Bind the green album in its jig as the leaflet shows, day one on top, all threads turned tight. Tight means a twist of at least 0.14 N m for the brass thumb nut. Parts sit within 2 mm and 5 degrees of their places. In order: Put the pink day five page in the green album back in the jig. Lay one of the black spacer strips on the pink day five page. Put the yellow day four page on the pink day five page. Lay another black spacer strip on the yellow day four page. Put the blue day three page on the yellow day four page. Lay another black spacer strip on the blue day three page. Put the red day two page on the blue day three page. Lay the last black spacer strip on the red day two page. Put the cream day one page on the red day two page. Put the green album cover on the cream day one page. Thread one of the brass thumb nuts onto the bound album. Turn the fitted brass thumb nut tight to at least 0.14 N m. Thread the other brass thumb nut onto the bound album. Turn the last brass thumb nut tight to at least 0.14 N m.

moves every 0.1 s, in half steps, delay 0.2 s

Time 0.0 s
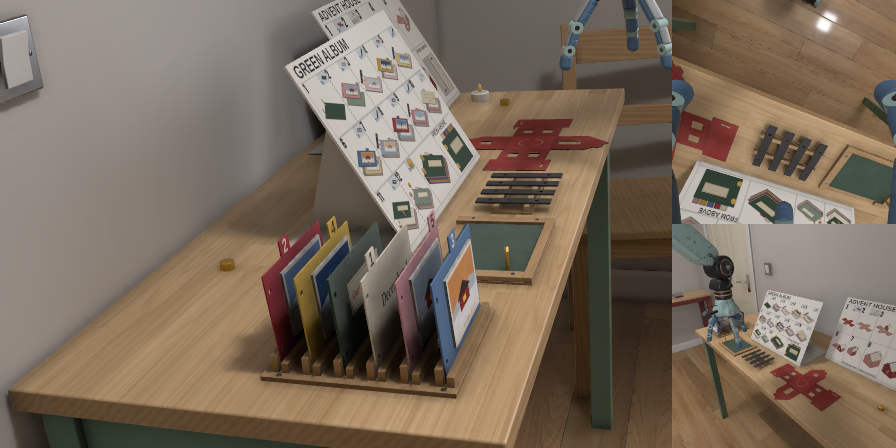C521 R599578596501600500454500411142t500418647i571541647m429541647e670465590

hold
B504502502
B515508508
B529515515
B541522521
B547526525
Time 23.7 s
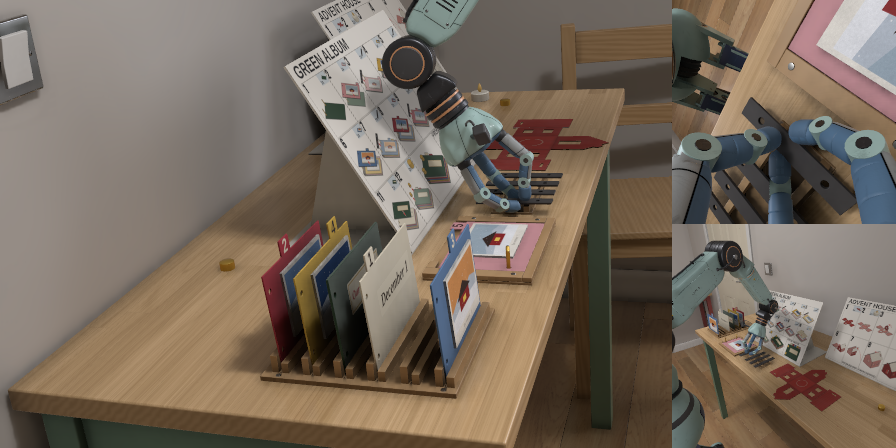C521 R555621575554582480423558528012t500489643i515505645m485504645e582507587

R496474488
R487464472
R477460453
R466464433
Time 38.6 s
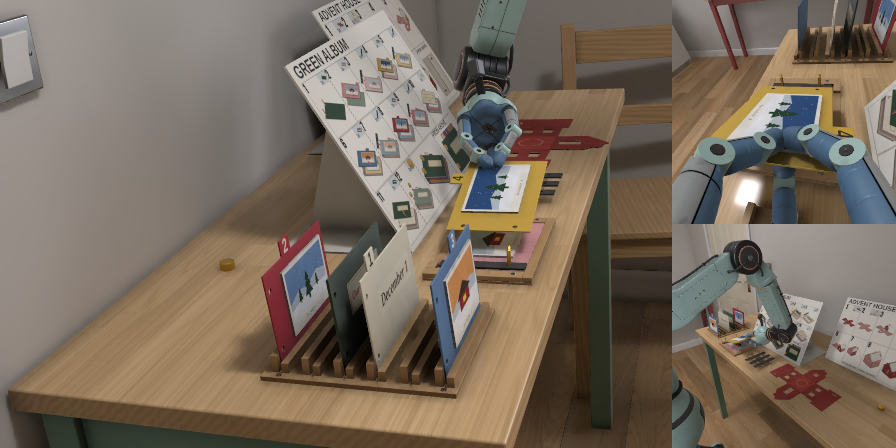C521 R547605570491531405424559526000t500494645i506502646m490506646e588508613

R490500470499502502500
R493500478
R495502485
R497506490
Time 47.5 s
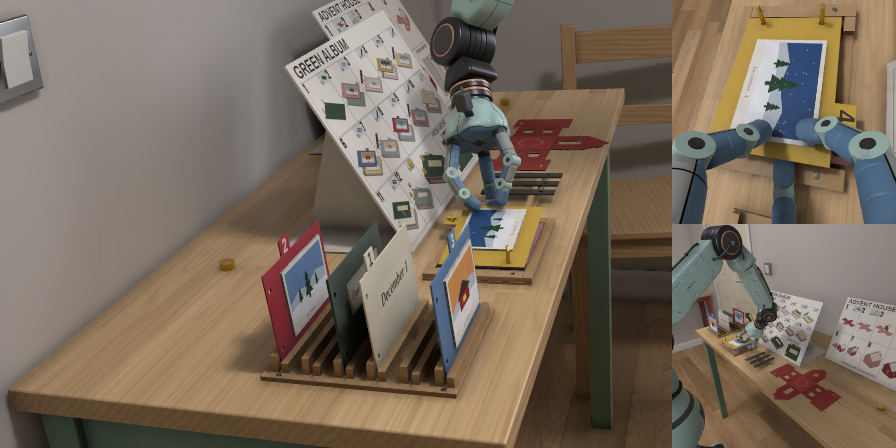C521 R543616561501575434430548553025t500480647i517509647m480511647e590496595

hold
hold
R500500500
R501498503
R505488510
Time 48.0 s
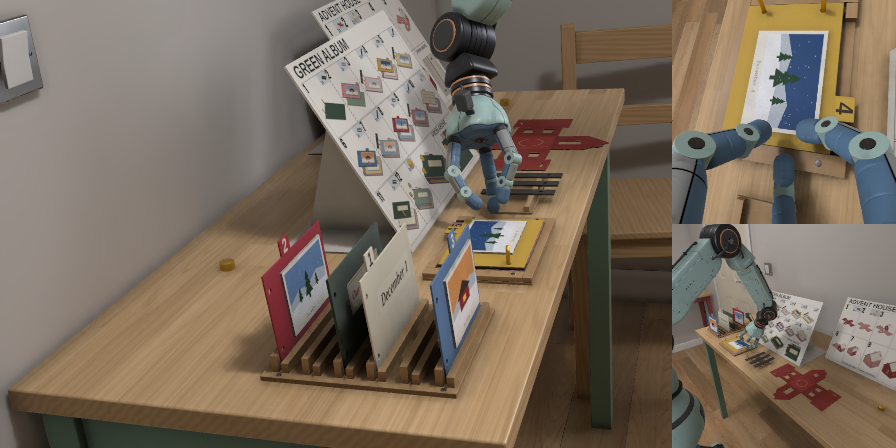C521 R544616563502577437431547555024t500480647i517510647m482510646e591495595

R509478521t500496500i503502500m497502500
R514474531503494497500
R518476537507486492500
R520484538514478486500
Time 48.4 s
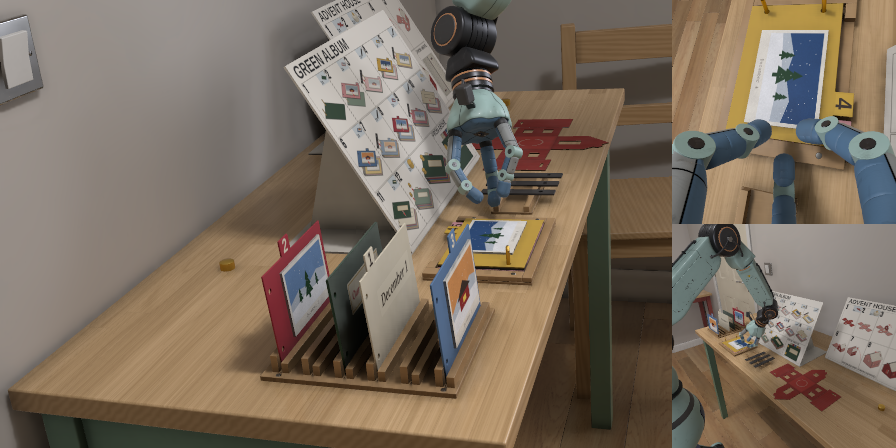C521 R545613565502577437431547555025t500479647i518510647m482510646e593493596

R524492537518470481500
R527498536519466479500
R526500538521462478500
R526500538523462479500
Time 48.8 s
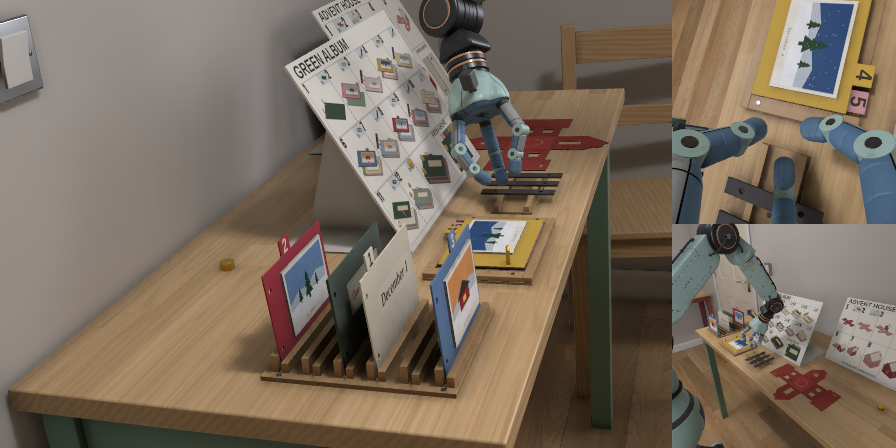C521 R549610572515581444428548549031t500476647i520511647m480512646e594492597

R525502535521464478500
R523510530518468481500
R517516522514474486500
R512520513510484491500
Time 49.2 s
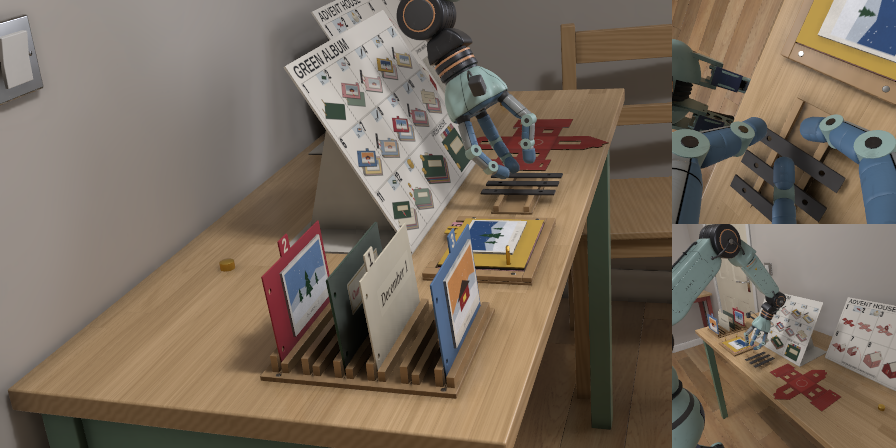C521 R557609582544584467424554535031t500476647i520511647m479512646e591496594

R504522506506492496500
R502514501
hold
R500500500
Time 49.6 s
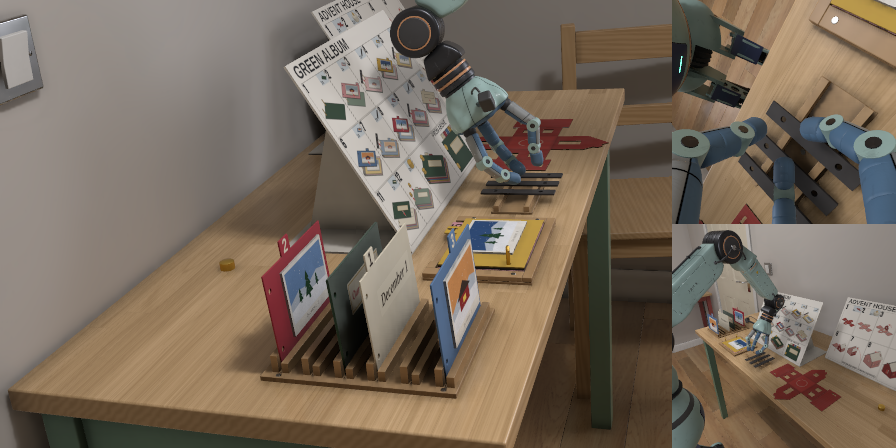C521 R559613586553582479423557529031t500476647i520511647m479512646e587500592

hold
R500502500
R501506498
R501510496500498500500
R500514496
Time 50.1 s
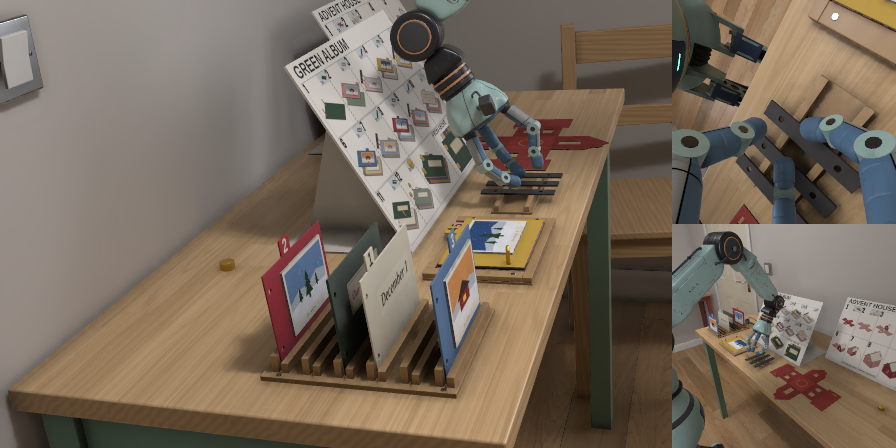C521 R559614586553582480423557529031t500476647i520511647m479512646e587501592

R499516497
R500516500
R499512497
R498510493
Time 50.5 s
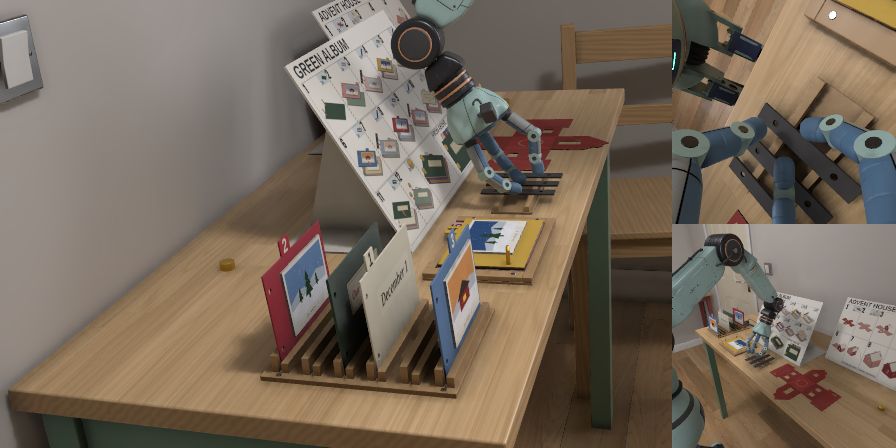C521 R559617586554582480423557528031t500476647i520511647m479512646e586502592

R495506490
R494504487
R496502488
R498502493
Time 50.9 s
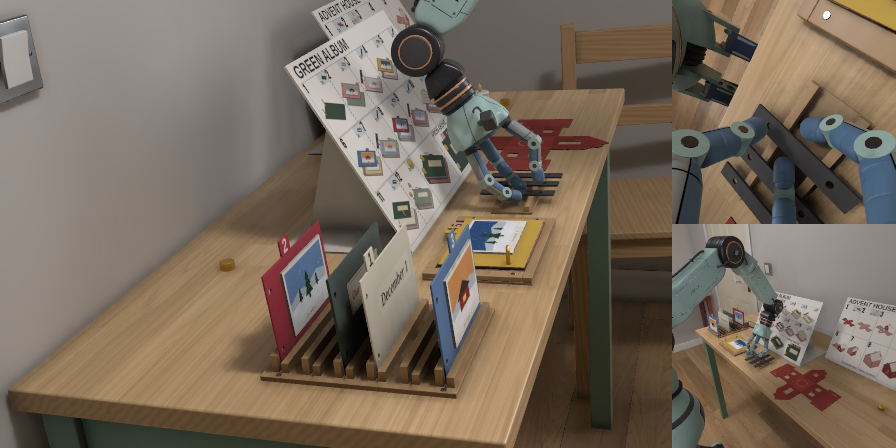C521 R559619584554582480423557528031t500476647i520511647m479512646e584504592

R499502497
R498506499
R499510502t500506500i494497500m505497500
R501508503t500503499i498499499m502499499
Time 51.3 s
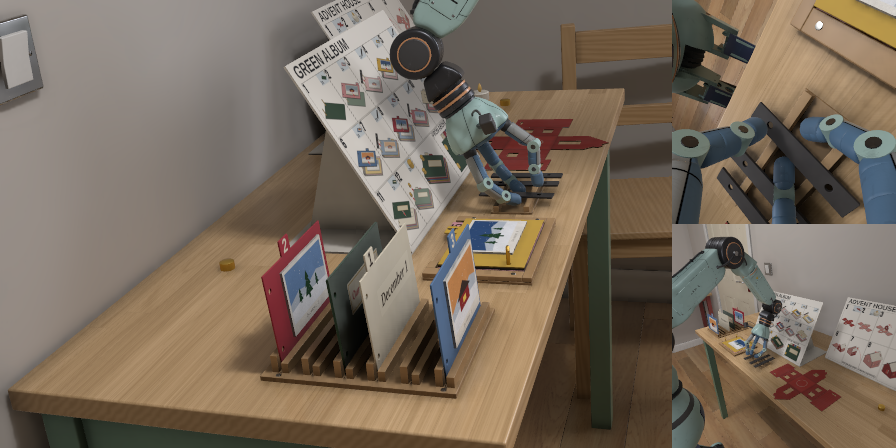C521 R559620583554582480423557528031t500476647i520511647m479512646e584504591

R501504503t500505498i493497497m506497498
R503502503t500508497i489495495m510495496
Rt500510496i488494494m512494495
Ri490495495
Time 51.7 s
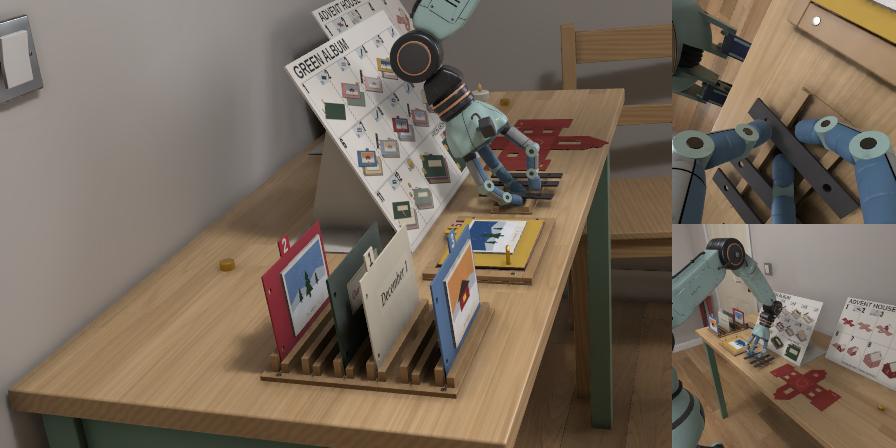C521 R558621583554582480423557528023t500480646i517509646m483509645e583505591

Rt500503499i490497496
hold
hold
R499488497
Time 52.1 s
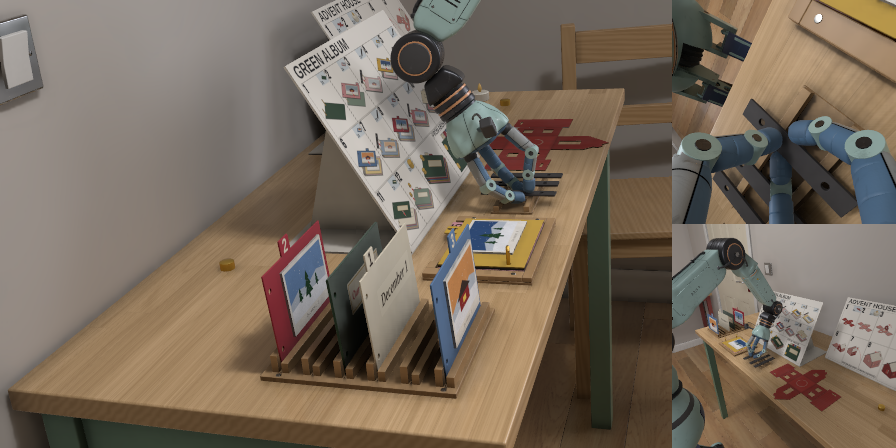C521 R559621583554582480423557528011t500490642i514504644m485506644e584505591

R497476490
R489464474
R480460456
R471464437
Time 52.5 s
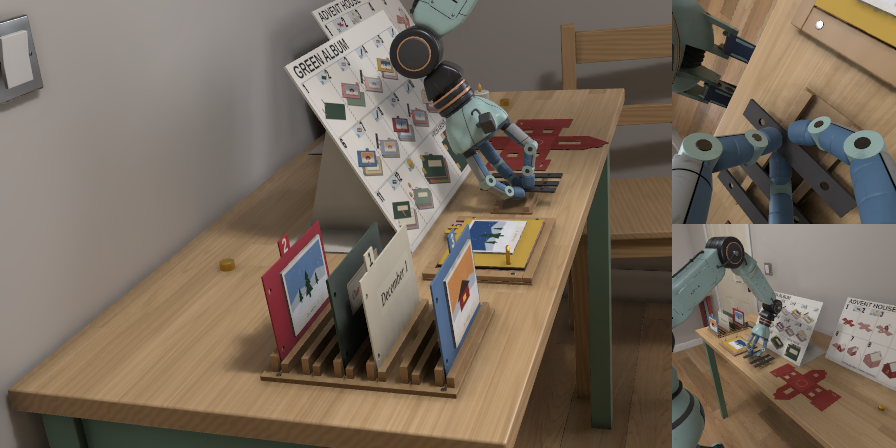C521 R558619582554582480423557528012t500489643i514504644m485505644e584503591

R461474423
R455488416
R452498413498502499500
R452502413
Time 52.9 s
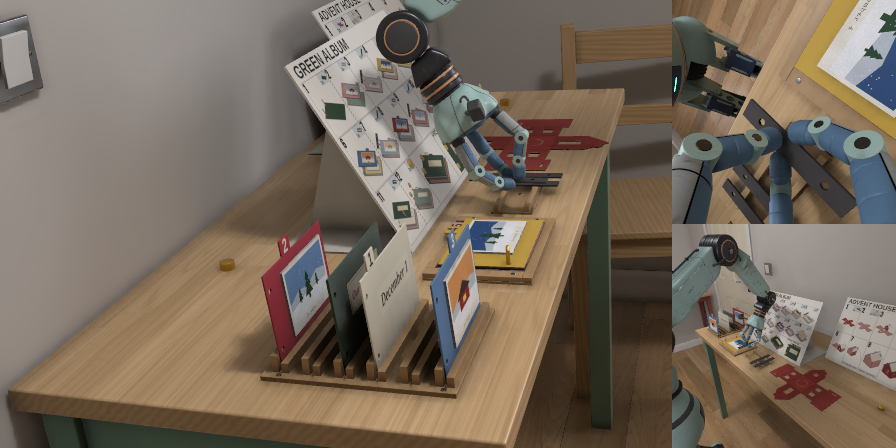C521 R552611570554582481423557528012t500489643i514504644m485505644e585503584

R451502415
R456506419
R463508428
R475510443
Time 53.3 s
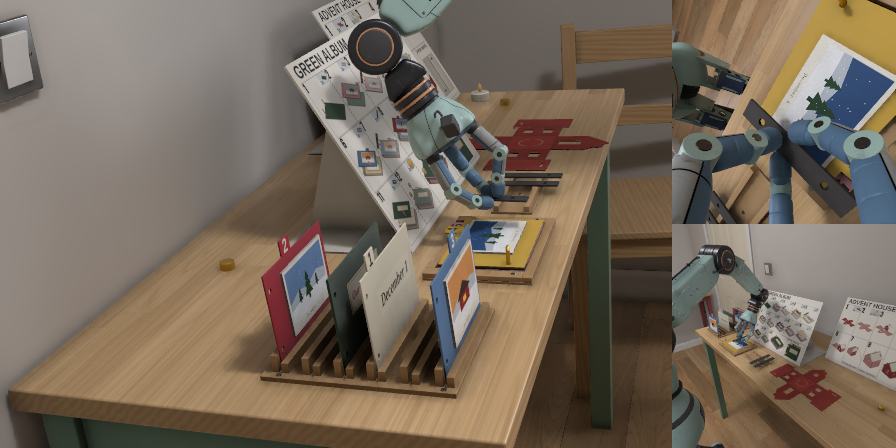C521 R542611551554582480423558529011t500489643i514504644m485505644e579511574

R483510459
R492506477
hold
hold
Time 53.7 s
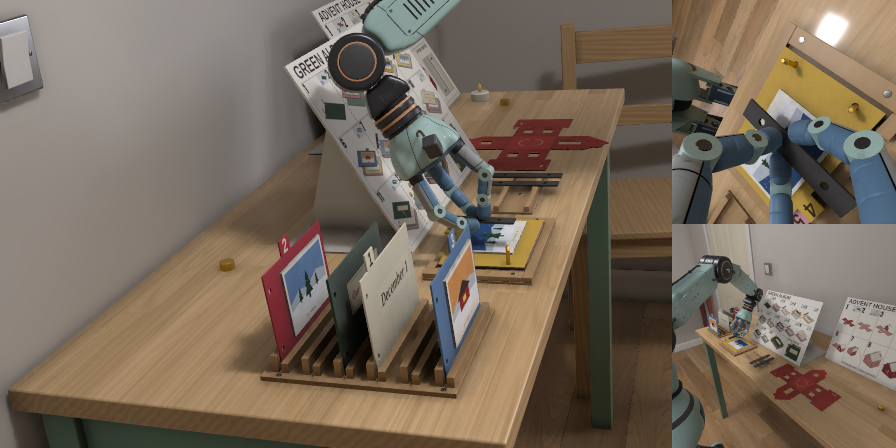C521 R536613538554582480423558529011t500489643i514504644m485505644e576520567

hold
R501504475501500498500
R503506452501500496500
R503508448503498497500
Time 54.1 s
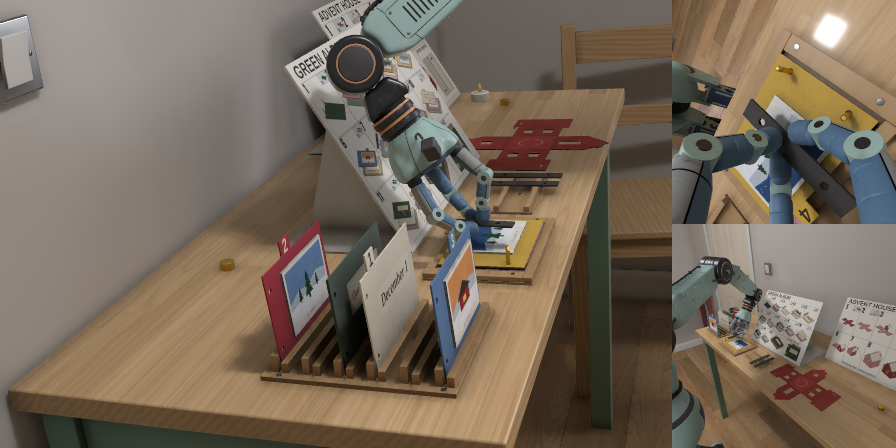C521 R535613537554582480423557529012t500489643i514504644m485505644e576520567

R502506460503498497500
R502506473
R499504485
R500506494
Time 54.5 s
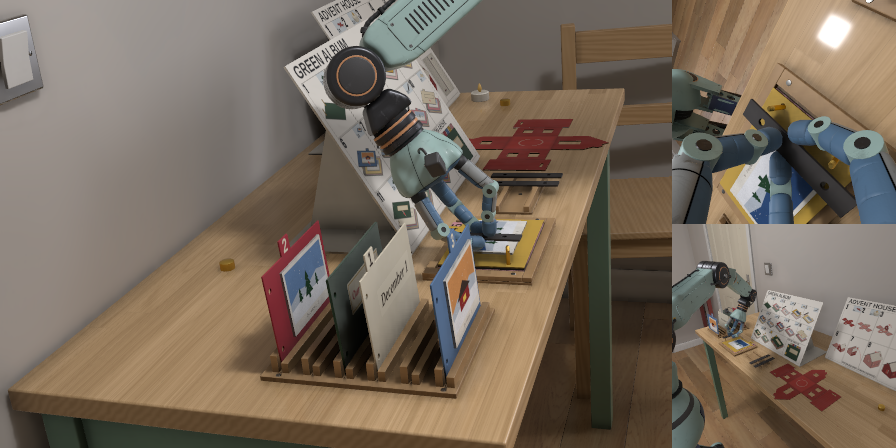C521 R536614527556581482425559529011t500489643i514504644m485505644e576525561

R501506498
R501504503
R501504503
R500508500
